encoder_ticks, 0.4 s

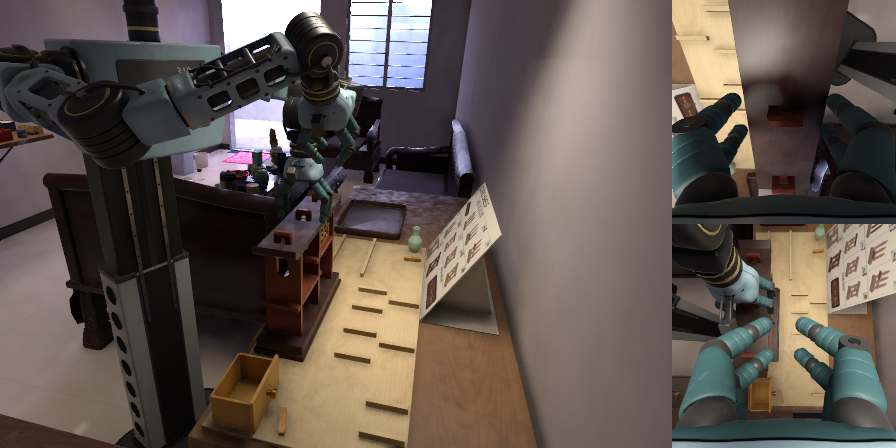R joints 79 3 -57 66 96 -94 37, 474 105 458, -26 53 -81, 90 43 -1, 22, tips 19 -19 131, 19 19 131, -19 19 131, -19 -19 131. L joints 73 57 -84 132 -104 90 -81, 351 166 285, 1 0 -100, -91 -42 -1, 82, tips 19 49 131, 19 -49 131, -19 -48 131, -19 49 131. Torso joints 914. Base. Camera 945 -483 628, -56 73 -39, 78 62 3
2948,2085,1398,2805,3143,978,2472,22,19,-19,131,19,19,131,-19,19,131,-19,-19,131,2878,2696,1090,3549,870,3068,1129,82,19,49,131,19,-49,131,-19,-48,131,-19,49,131,914,0,0,2048

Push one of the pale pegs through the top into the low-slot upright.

2948,2085,1398,2807,3143,978,2473,22,19,-19,131,19,19,131,-19,19,131,-19,-19,131,2918,2915,1200,3601,1001,3038,1187,64,19,39,131,19,-37,131,-19,-34,131,-19,35,131,914,0,0,2048
